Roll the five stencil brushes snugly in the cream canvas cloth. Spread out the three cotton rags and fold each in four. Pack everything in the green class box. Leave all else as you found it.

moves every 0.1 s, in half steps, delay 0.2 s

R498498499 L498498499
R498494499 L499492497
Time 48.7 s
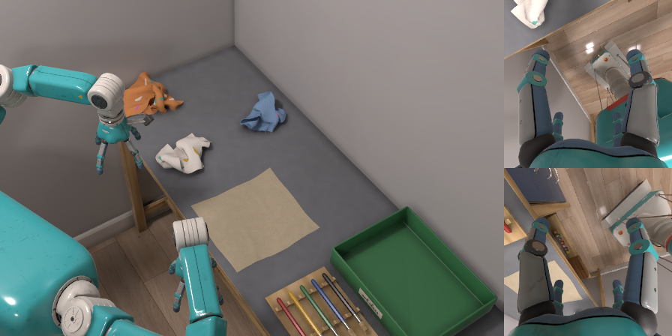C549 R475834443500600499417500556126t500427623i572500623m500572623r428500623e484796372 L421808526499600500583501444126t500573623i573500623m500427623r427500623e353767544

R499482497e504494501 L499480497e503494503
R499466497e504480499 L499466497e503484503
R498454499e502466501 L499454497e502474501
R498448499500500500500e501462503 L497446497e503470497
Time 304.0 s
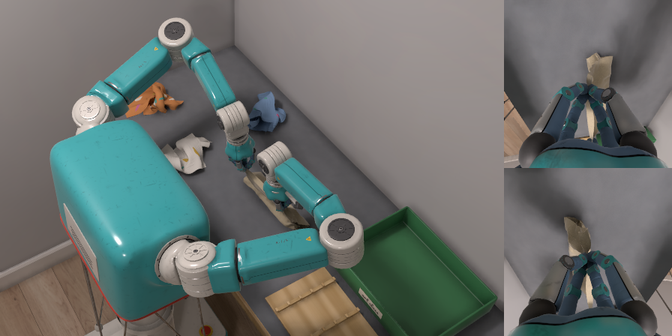C549 R531843511516598510403513521000t500495624i508500625m500506628r493500628e556784442 L503842547515598510519487597000t500506625i507500624m500493625r494500625e456773600

R502480501510500482500 L503480503510500482500
R501482503512500483500 L501482503512500483500
R501484503512500483500 L503484503512500483500e500478487
R502486501512500485500 L504486501512500483500
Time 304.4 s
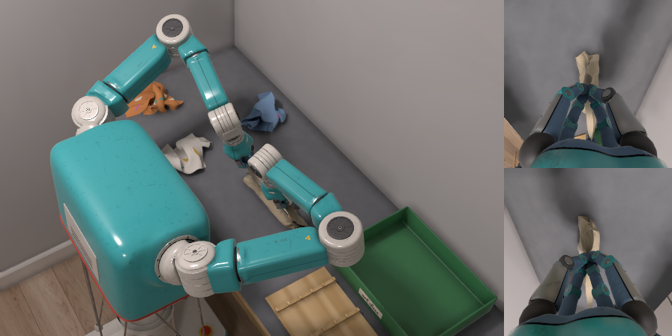C549 R532839511528594518406524523000t500495624i507500625m500506628r493500628e555781441 L504839547528594518517477596000t500506625i507500624m500493625r494500625e455769599

R502486501509500486500 L502486501510500484500
R502488501508500488500 L500488500508500488500
R502490501508500490500 L502490501505500491500
R500492500505500493500 L500492500505500493500
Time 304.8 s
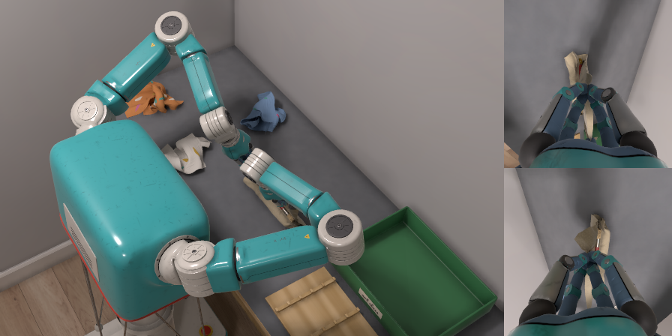C549 R533836512539589525409533525000t500495624i508500625m500506628r493500628e555780441 L505836548539588526514467593000t500506625i507500624m500493625r494500625e456766597

hold
R498496499501500498500
hold
hold
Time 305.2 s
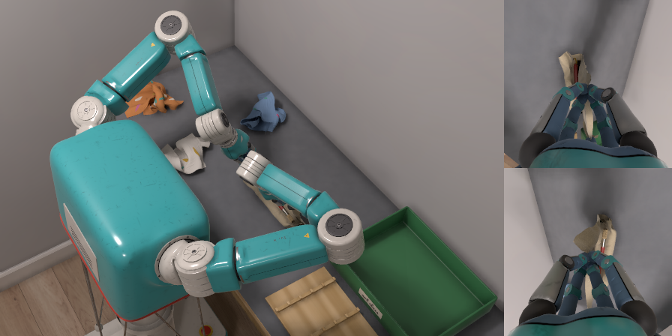C549 R534835512543585529411537526000t500495624i508500625m500506628r493500628e555779442 L506835549544585529512463592000t500506625i507500624m500493625r494500625e456765596

hold
R502496501 L502496501
R504496501 L504496501
R503496503 L505494504
R505494504 L505494504
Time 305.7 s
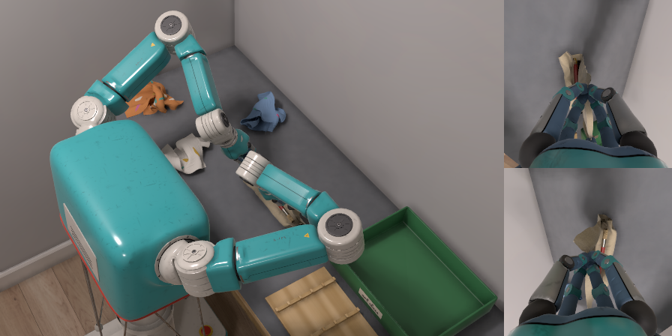C549 R534835513544585529411537526000t500495624i508500625m500506628r493500628e555779442 L506835549544585529512463592000t500506625i507500624m500493625r494500625e456765596

R505494504 L505494504
R505494504 L505494504
R505494504 L505494504
R505494504 L505494504
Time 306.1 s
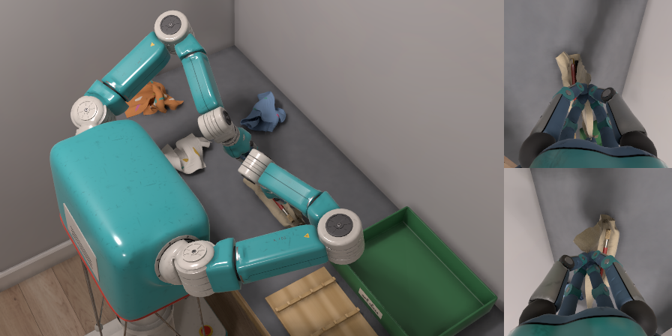C549 R535835513544585529411537526000t500495624i508500625m500506628r493500628e555779441 L507834550543585528512463592000t500506625i507500624m500493625r494500625e455765596

R506494502 L505494504
R504494501 L505494504
R503494503 L505494504
R505492504 L506494502
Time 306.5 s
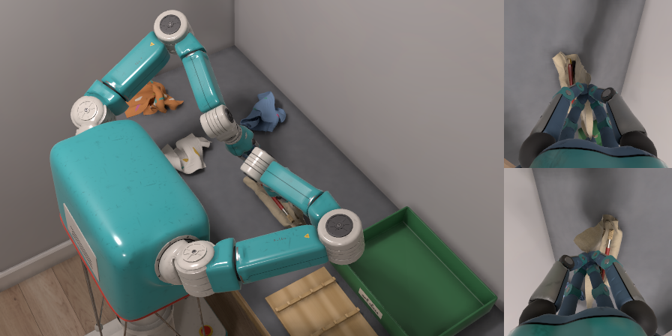C549 R537834514544585529411537526000t500495624i508500625m500506628r493500628e555779441 L509833551543585528512463592000t500506625i507500624m500493625r494500625e455765597

R503492503 L506492502
R502490501 L504492501
R500490500 L499490502
R500490500 L498488499
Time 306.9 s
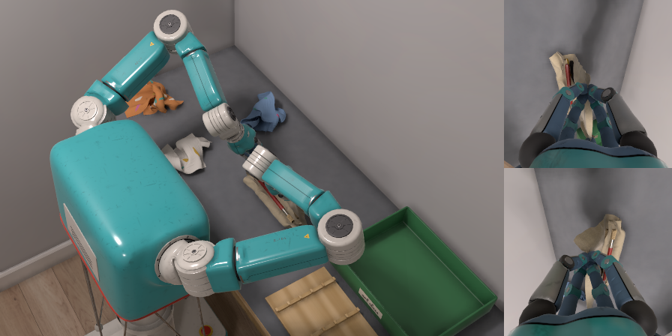C549 R538833515544585529411537526000t500495624i508500625m500506628r493500628e555779441 L510833551543586528512463592000t500506625i507500624m500493625r494500625e455765597

R498490499 L498488499
R497488497 L498490499
R497490497 L498490499
R498492499 L497492497
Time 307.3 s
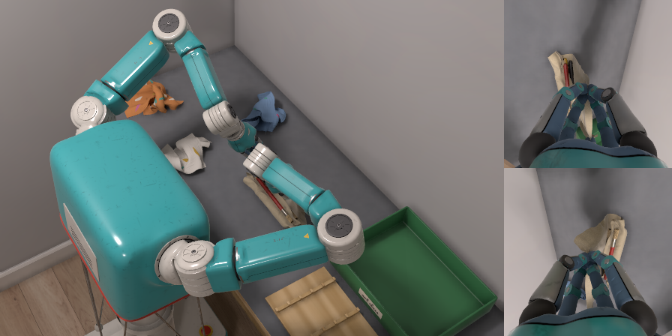C549 R538831515544585529411537526000t500495624i508500625m500506628r493500628e555778441 L511831552543585528512463592000t500506625i507500624m500493625r494500625e454764597

hold
L498496499
hold
hold
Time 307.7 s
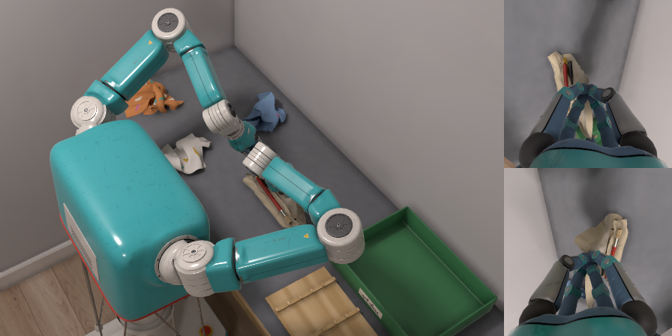C549 R538830515544585529411537526000t500495624i508500625m500506628r493500628e555778441 L510830551543585529512463592000t500506625i507500624m500493625r494500625e454764597

hold
hold
hold
hold
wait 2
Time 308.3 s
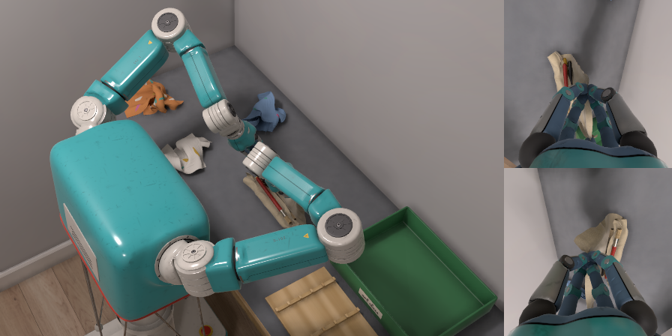C549 R538830515544585529411537526000t500495624i508500625m500506628r493500628e555778441 L510830552543585529512463592000t500506625i507500624m500493625r494500625e454763597

hold
hold
hold
hold
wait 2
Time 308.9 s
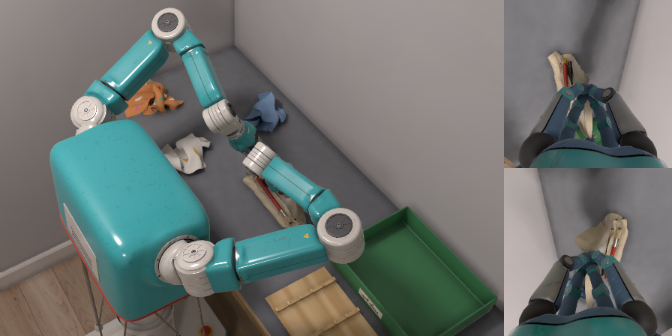C549 R538830515544585529411537526000t500495624i508500625m500506628r493500628e555778441 L510830552543585528512463592000t500506625i507500624m500493625r494500625e454763597

hold
hold
hold
hold
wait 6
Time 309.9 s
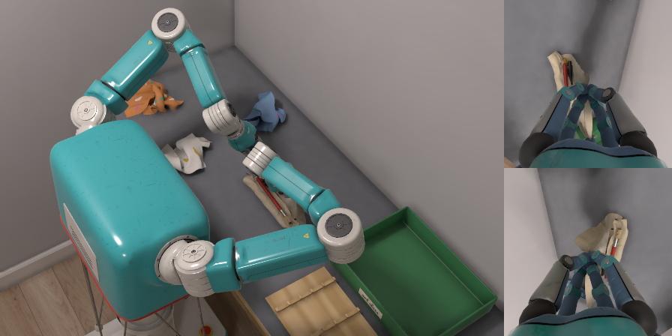C549 R538830515544585529411537526000t500495624i508500625m500506628r493500628e555778441 L510830552543585528512463592000t500506625i507500624m500493625r494500625e454763597

hold
hold
hold
hold
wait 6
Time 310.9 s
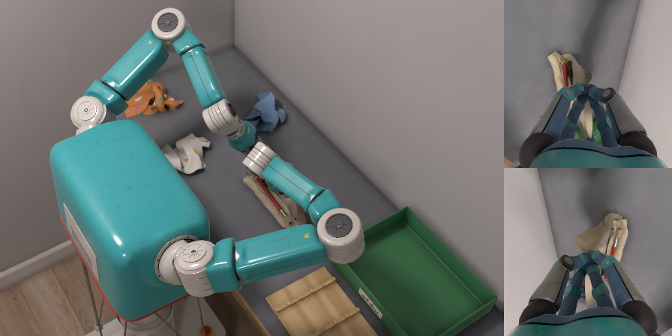C549 R538830515544585529411537526000t500495624i508500625m500506628r493500628e555778441 L510830552543585528512463592000t500506625i507500624m500493625r494500625e454763597

hold
hold
hold
hold
hold
hold
Li475500482
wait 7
R495496496 L497496497
R493496495 L493496495
R493494495 L491496495
R493496495 L493496495
R493496495499500502500 L493494495
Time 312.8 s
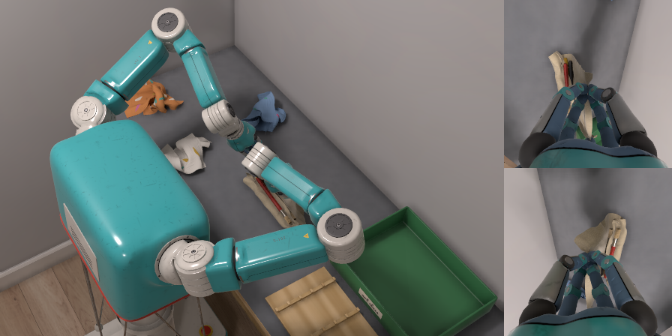C549 R537830515544585529411537526000t500495624i508500625m500506628r493500628e555777441 L510830551543585529512463592000t500506625i507500624m500493625r494500625e454763597

R493496495 L494494494499500502500
R493494495 L493496495
R494494494 L493496495
R494496494 L493496495
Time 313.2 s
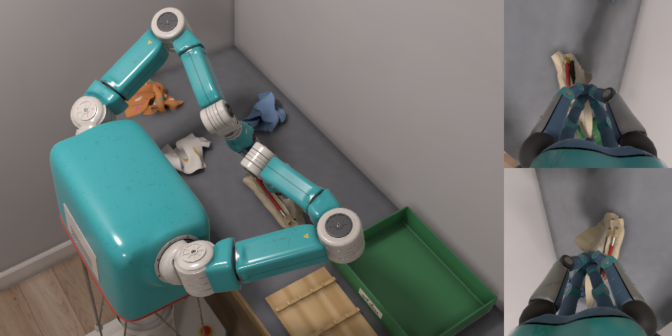C549 R536830514543586528410536526000t500495624i508500625m500506628r493500628e555777441 L509829550543586528512464592000t500506625i507500624m500493625r494500625e454763597

R493496495498500499500 L493496495
R493496495 L493496495
R493496495499500502500 L493494495499500502500
R493494495 L493496495
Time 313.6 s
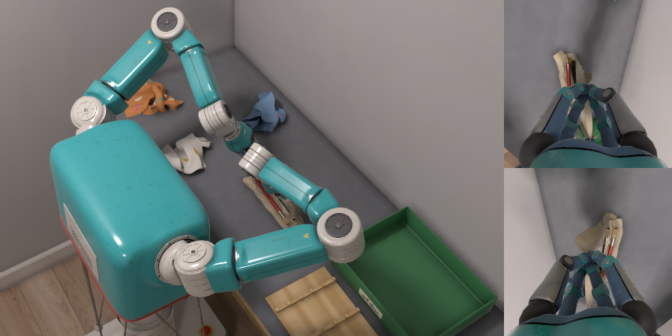C549 R535829513543586528410536526000t500495624i508500625m500506628r493500628e554777441 L507829549543586528512464592000t500506625i507500624m500493625r494500625e454762596

R493494495 L493496495
R493496495 L493496495
R493496495 L493494495498500499500
R493496495 L493496495
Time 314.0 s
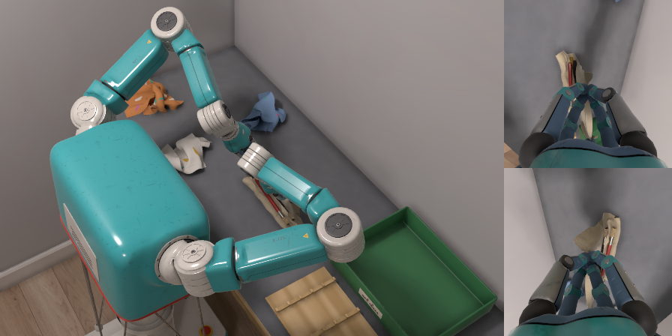C549 R534829512542586528410536526000t500495624i508500625m500506628r493500628e554776440 L506829549542586528512464592000t500506625i507500624m500493625r494500625e454762596

R493496495 L493496495499500502500
R493496495497500501500 L493496495e499492496
R495494496 L495496496
L494496498
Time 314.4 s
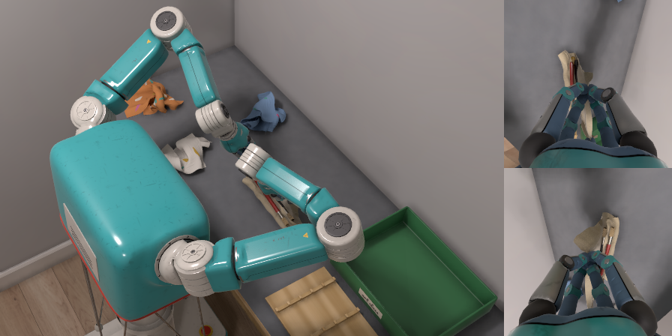C549 R533829511542587527410535526000t500495624i508500625m500506628r493500628e554776441 L505828548541587527513465593000t500506625i507500624m500493625r494500625e453761596

hold
R499498497
hold
hold
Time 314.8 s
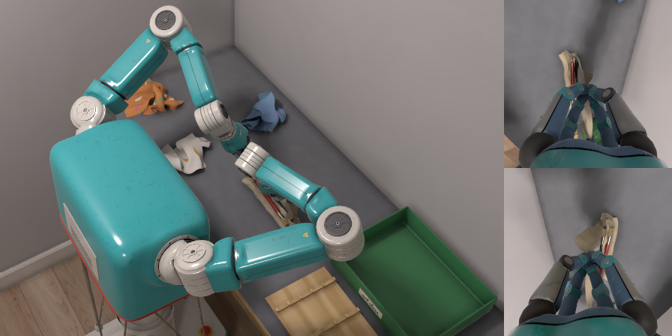C549 R532828511541587527410535525000t500495624i508500625m500506628r493500628e554776441 L504828548541587527513465593000t500506625i507500624m500493625r494500625e453761596

hold
hold
hold
hold
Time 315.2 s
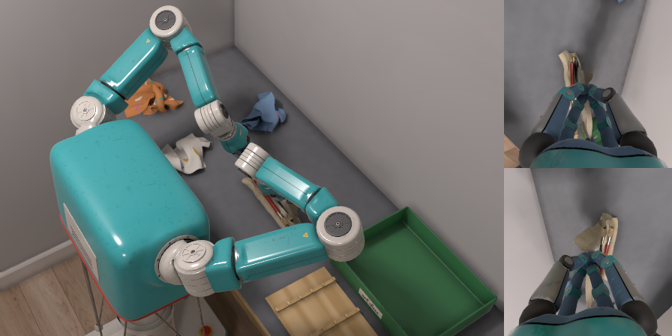C549 R532829511541587527410535525000t500495624i508500625m500506628r493500628e554776441 L504828548541587527513465593000t500506625i507500624m500493625r494500625e453761596

hold
hold
hold
hold
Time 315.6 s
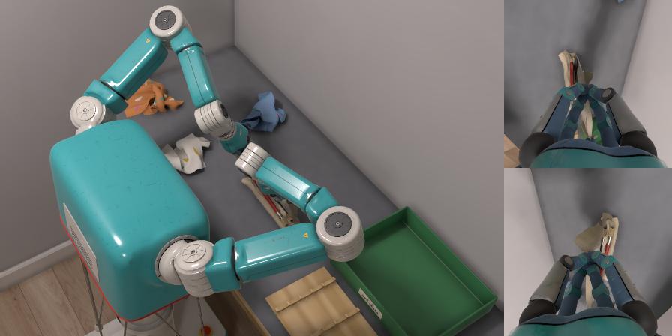C549 R532829511541587527410535525000t500495624i508500625m500506628r493500628e554776441 L504828548541587527513465593000t500506625i507500624m500493625r494500625e453761596

hold
hold
hold
hold
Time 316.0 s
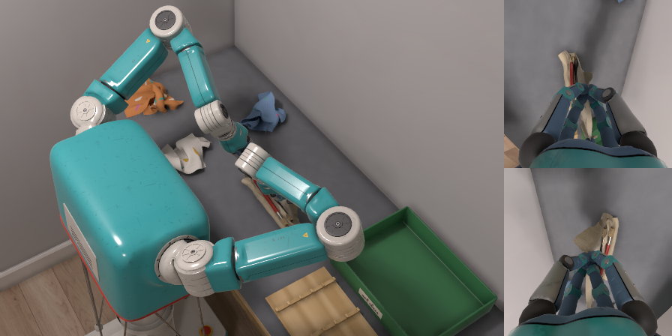C549 R532829511541587527410535525000t500495624i508500625m500506628r493500628e554776441 L504828548541587527513465593000t500506625i507500624m500493625r494500625e453761596

hold
hold
hold
R494498498 L495498496499500502500
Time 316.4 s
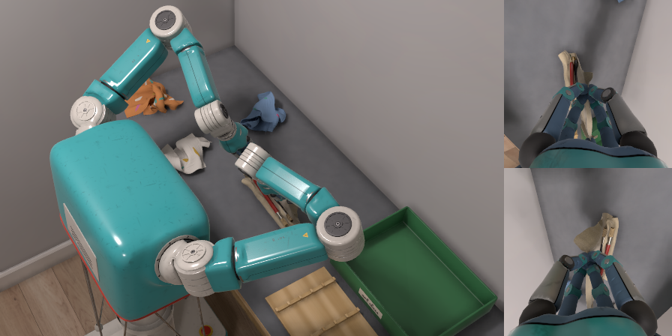C549 R532829511541587527410535525000t500495624i508500625m500506628r493500628e554776441 L504828548541587527513465593000t500506625i507500624m500493625r494500625e453761596

R489500494499500502500e498492499 L492500493497500503500
R486502491496500505500 L488502492497500503500
R485502488495500507500 L482504490496500505500
R481504487495500507500 L479504486495500509500
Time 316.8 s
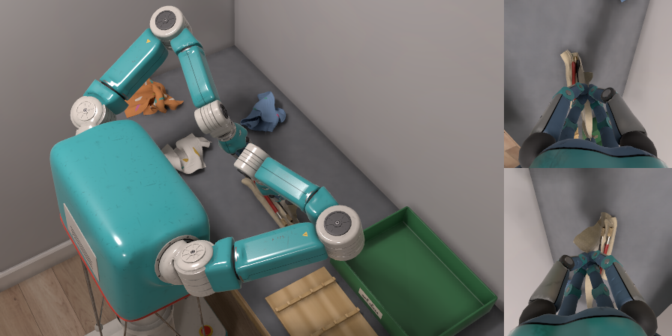C549 R531829511541587526410534525000t500495624i508500625m500506628r493500628e554775441 L503828547540588526513466593000t500506625i507500624m500493625r494500625e453761596

R476506483495500509500 L477506486494500511500
R474508483492500510500 L475510485494500511500
R474512483492500512500 L474514483492500512500
R474516483492500512500 L474514483492500512500
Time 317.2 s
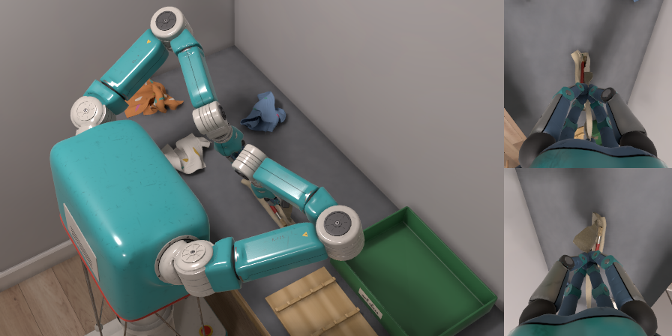C549 R527831508535591523408530524000t500495624i508500625m500506628r493500628e554775441 L499830544534591523515471594000t500506625i507500624m500492625r494500625e454762596

R474516483491500514500 L474516483491500514500
R474516483491500514500 L476518483491500514500
R476520483491500514500 L477520486491500514500
R478522484492500512500 L477522486492500512500
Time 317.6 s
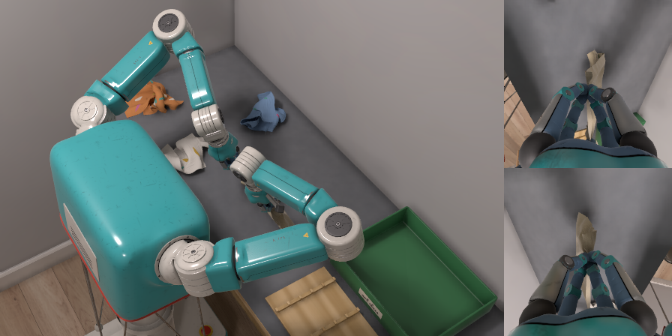C549 R521834504526595517405522522000t500495624i507500625m500506628r493500628e554777441 L494834540525595517518478596000t500506625i507500624m500492625r494500625e455764596

R480522485492500512500 L477522486492500512500
R479524486492500512500 L479524486492500512500
R479526486491500514500 L481524487492500512500
R483526488492500512500 L482526490494500513500e508518501
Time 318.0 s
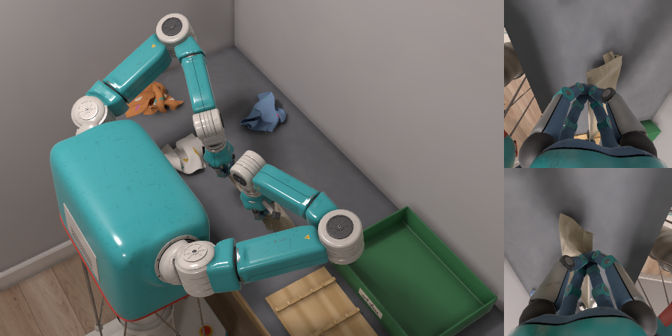C549 R516840501517598511403514521000t500495624i507500625m500507628r493500628e555780442 L489839537516598511519486597000t500506625i507500624m500492625r494500625e456768597

R484526490492500510500 L484528490494500511500e508518501
R484528490492500510500 L484530490492500510500e508524503
R486530491494500511500 L486530491492500510500
R488530492495500509500 L488530492495500509500
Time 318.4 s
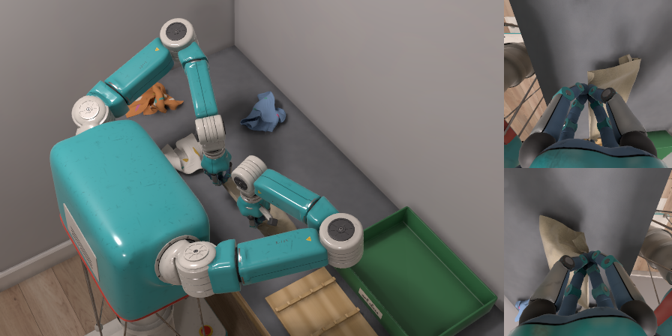C549 R512846498508600505402507521000t500495624i507500625m500507628r493500628e556785443 L485846535508600505520493598000t500506625i507500624m500492625r494500625e458772598

R488530492495500507500 L488530492495500507500
R489530494496500505500 L489532494496500505500
R491532495499500504500 L491532495497500503500
R493532495499500504500 L494532494
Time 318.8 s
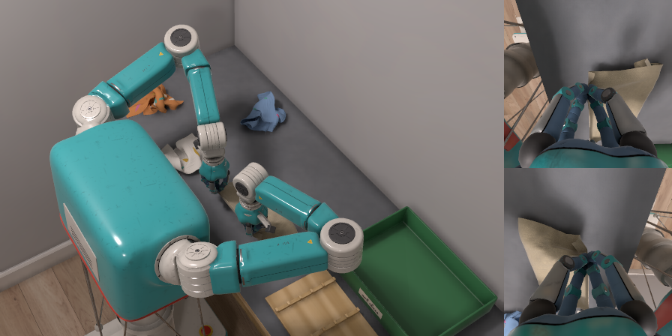C549 R510854497502600501402502520000t500495624i507500625m500507628r493500628e557791443 L483853533502600501520499598000t500506625i507500624m500492625r494500626e460778598

R493532495 L495532496499500502500
R496530499 L496532499
R498528499e501514503 L498528499
R500524500 L500524500
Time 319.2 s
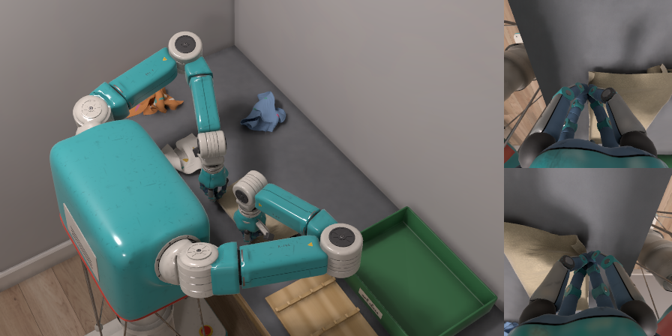C549 R509861496500600500402500520000t500495624i507500625m500507628r493500628e557796444 L481861533500600500520500598000t500506625i507500624m500492625r494500626e461784598

R501520503 L502520501
R503514503 L504514501
R504510501 L504510501
R502506501
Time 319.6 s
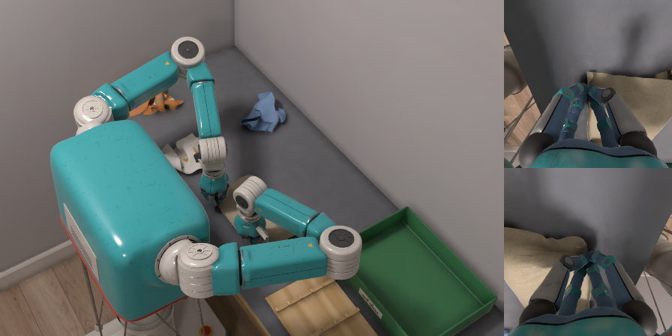C549 R509867496500600500402500520000t500496623i507500625m500507628r493500628e557800445 L482866533500600500520500598000t500506625i507500624m500492625r494500626e462788598

L497504501
hold
hold
hold
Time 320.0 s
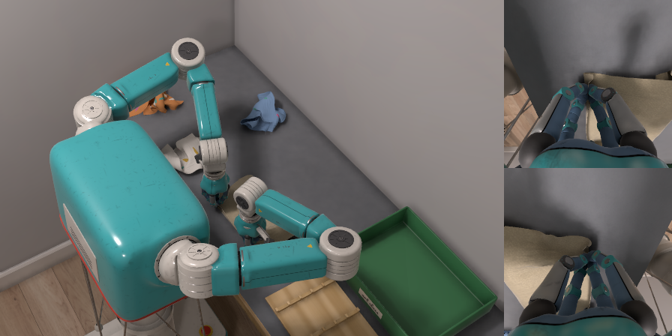C549 R509867496500600500402500520000t500496623i508500625m500506628r493500628e557800444 L482867533500600500520500598000t500506625i507500624m500493624r494500625e463789598

hold
hold
hold
hold
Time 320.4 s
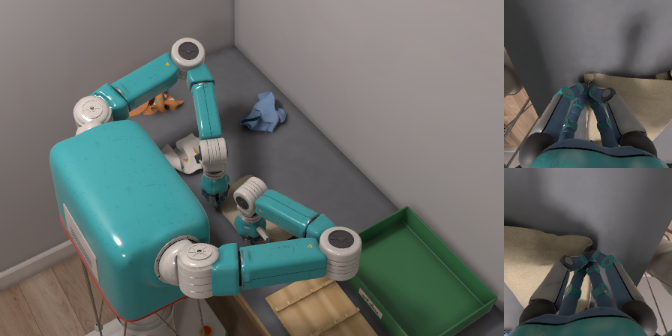C549 R509867496500600500402500520000t500496623i508500625m500506628r493500628e557800444 L482867533500600500520500598000t500506625i507500624m500493624r494500625e463789598

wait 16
Rt500517489i472500480m500467479r531500479 Li476500483m500526482r527500481
Rt500504495i485500489m500482489r517500488 L497500501t500494494i489500491m500513490r513500490
R500504500t500481501i513500498m500507498r490500497 Lt500519501i515500499m500486499r484500499
Rt500466501i529500498m500532496r466500496 Lt500535500i531500499m500470499r469500499
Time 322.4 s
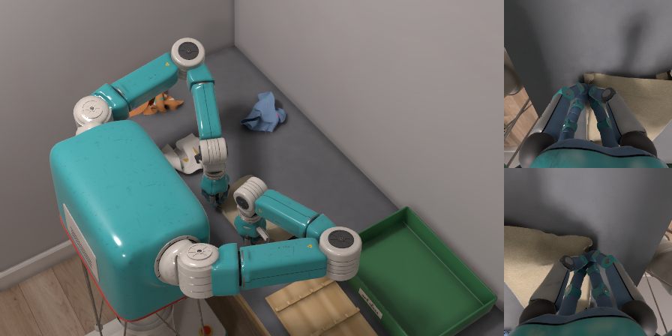C549 R509867496500600500402500520000t500496623i508500626m500506628r493500628e557800444 L482867533500600500520500598000t500506625i507500624m500493624r494500625e463789598

Rt500462501i535500498m500538494 Lt500536500i535500501m500465500r463500499
Rt500476499i527500499m500539494r469500497 Lt500528498i527500500m500472500
Rt500490499i514500499r479500497 Lt500517496i514500499m500486499
Ri505500500m500507500r490500499 Lt500504499r494500499
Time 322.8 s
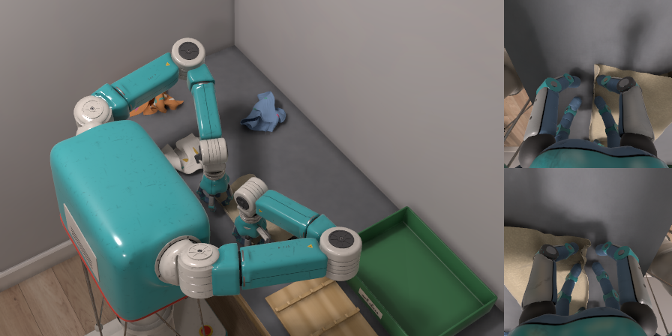C549 R509868496500600500402500520046t500467624i530500624m500526625r472500624e557801445 L482867533500600500520500598049t500533624i530500624m500471624r471500624e463789598

Rm500499502r498500500 Lt500498501i502500500
Rm500496502r502500501 Lt500496501
R498496499 L498496499
Lt500498500
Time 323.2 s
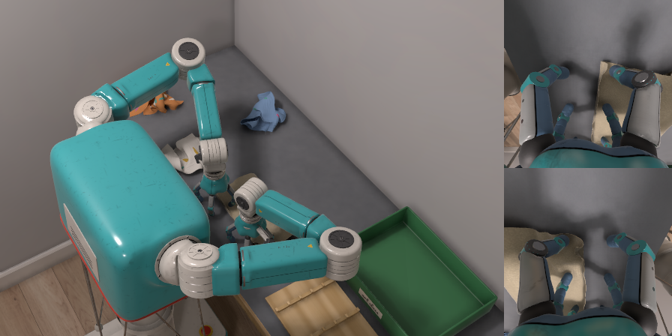C549 R509868497500600500402500520076t500457623i543500623m500546622r454500623e557801445 L482867533500600500520500598076t500546622i543500623m500457623r456500623e463789598

R499494497r501500500 L499494497
hold
hold
R498496499 L498496499
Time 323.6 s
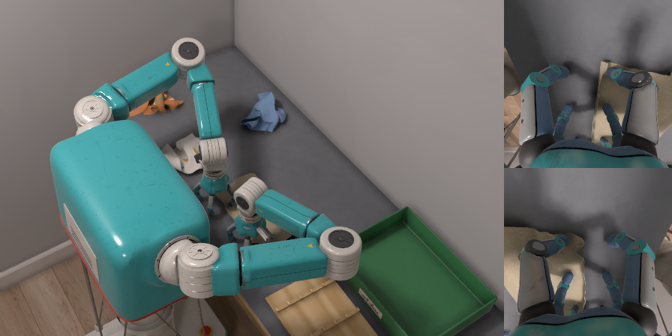C549 R509868496500600500402500520074t500457623i543500623m500544623r456500623e557800445 L482867533500600500520500598073t500543623i544500623m500457623r456500623e463789598

hold
hold
hold
R500486500 L500486500
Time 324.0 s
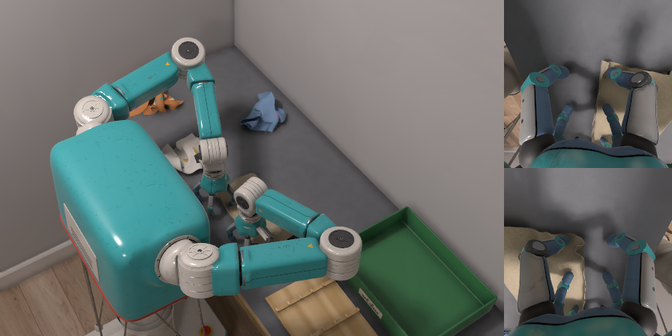C549 R509867496500600500402500520073t500457623i543500623m500544623r456500623e557800445 L482867533500600500520500598073t500543623i544500623m500457623r456500623e463789598

R502476501 L501474503
R503464503 L503464503
R506460506 L509460503e494472500
R516466516 L520466509e491474501
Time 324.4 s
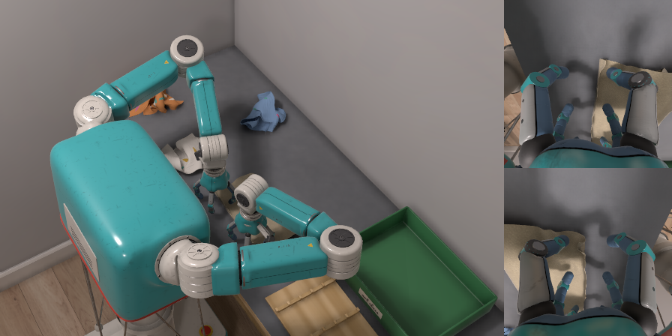C549 R510863497500600500402500520073t500457623i543500623m500544623r456500623e557797444 L483862533500600500520500598073t500543623i544500623m500457623r456500623e462786599

R523476525 L531476513
R527490531 L538490518
R532492536 L544492519
R529500533 L542498519
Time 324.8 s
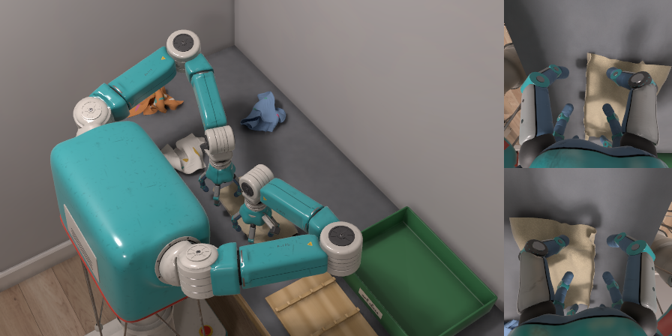C549 R514858501500600500402500521073t500457623i543500623m500544623r456500623e557795444 L488858536500600500520500598073t500543623i544500623m500457623r456500623e461783599

R531500534e495496515 L542500519
R530500536 L542500519
R530498536 L542500519
R529502533 L543502517
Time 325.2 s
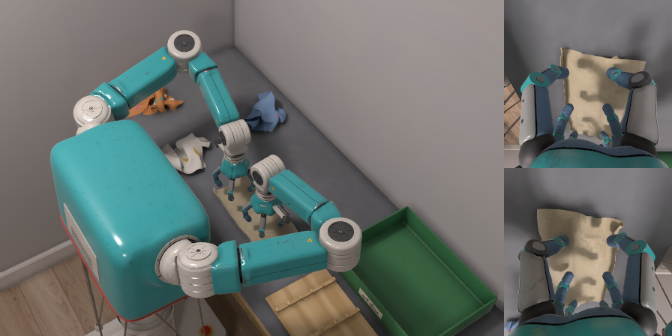C549 R521858508500600500402500520073t500457623i543500623m500544623r456500623e556794447 L497857540499600500520500598073t500543623i544500623m500457623r456500623e461783599

R530498536 L543498517
R528498535 L540498518
R527498533 L538498518
R521498524 L530498512
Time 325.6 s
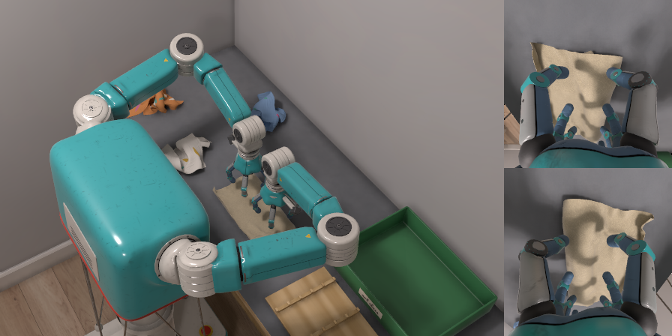C549 R528858516500600500402500520073t500457623i543500623m500544623r456500623e556795450 L507858544499600500520500598073t500543623i544500623m500457623r456500623e462785598

R514498515 L521498507
R506496508 L509498503
hold
hold
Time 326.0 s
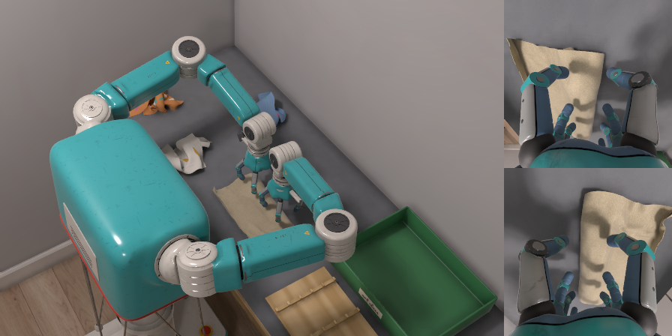C549 R532859521500600500402500520073t500457623i543500623m500544623r456500623e555796453 L513858547499600500520500598073t500543623i544500623m500457623r456500623e464786596

hold
R497502497499504502500t500498500i502500500m500502500r498500500 L496502499500504500500t500504500i503500500m500497500r497500500
R493508495499508504500 L495506496499508502500
R491510495497508503500 L495510496499508504500
R493510495497506501500 L497510497497508503500
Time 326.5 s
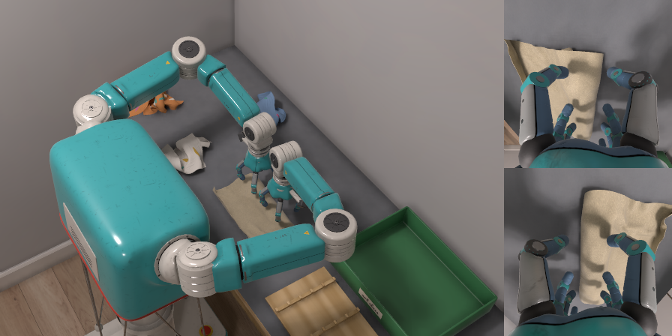C549 R532859521499600500403499522075t500456623i544500623m500544623r456500623e555796454 L513859547499600500522500597076t500545623i545500623m500456623r455500623e464786596

R495510496499506502500 L496512499
R497510497 L496512499500502500500
R499512497 L499512497
R498512499 L499510497
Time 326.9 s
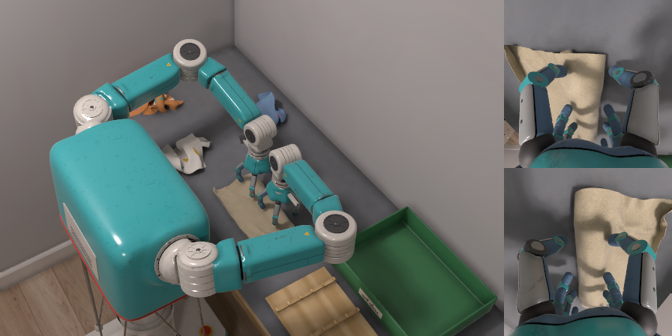C549 R531862520497600499404498527077t500455623i545500623m500545623r455500623e555798454 L512862546497600498527502596079t500547623i546500623m500454623r454500623e464789596

R498512499 L498510499
R498512499 L498510499
R498512499 L498512499
R498510499 L500512500
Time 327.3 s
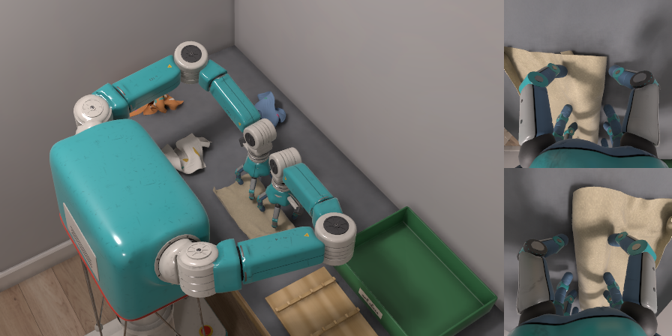C549 R531865520497600499404498527077t500455623i545500623m500545623r455500623e555799454 L512865546497600499527502596079t500547623i546500623m500454623r454500623e464790596

R498510499 L500510500
R498508499 L498508499
R498504499
hold
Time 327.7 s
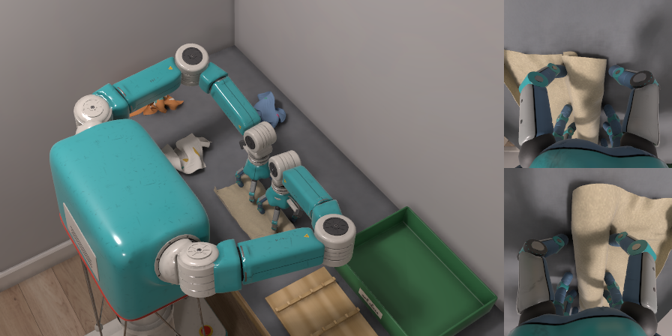C549 R531868520497600499404498527077t500455623i545500623m500545623r455500623e555801454 L512868546497600499527502596079t500547623i546500623m500454623r454500623e465792596

hold
Rt500501500i499500500m500499500r501500500 L498500499t500499500i499500500m500501500r501500500
Rt500509500i491500500m500491500r509500500 Lt500491500i491500500m500510500r510500500
Rt500512500i488500500m500488500r512500500 L498500499499500502500t500488500i488500500m500512500r512500500
